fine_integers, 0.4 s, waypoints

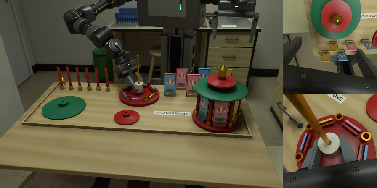R 549 14 59, 25 68 -69, 94 -35 0, 37. L 564 386 325, 0 0 -100, 0 -100 0, 110. Base. Camera 1472 454 595, -79 -37 -49, -40 91 -4
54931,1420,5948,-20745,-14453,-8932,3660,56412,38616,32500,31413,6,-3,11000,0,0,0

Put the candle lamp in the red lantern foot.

54875,1328,4641,-20761,-14440,-8956,4889,56403,38591,32505,31414,5,-3,11000,27,0,-3
